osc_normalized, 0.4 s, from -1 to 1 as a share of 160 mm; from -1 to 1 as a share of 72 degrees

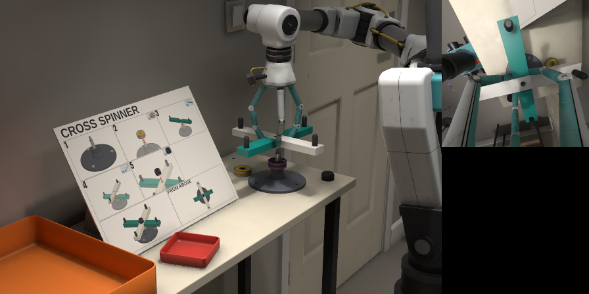R 437 -96 931, 2 -2 -100, 64 -77 3, 43, tips 0 -10 198, 31 19 199, -32 18 199. Base. Camera -398 1278 1476, 56 -76 -33, -81 -59 -1

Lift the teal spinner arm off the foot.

[-0.199, 0.485, -0.145, 0.002, 0.001, -0.105, 0.68, 0.000, 0.000, 0.000, 0.009, -0.012, -0.006, 0.000, 0.000, 0.000, 0.000, 0.000, 0.000]
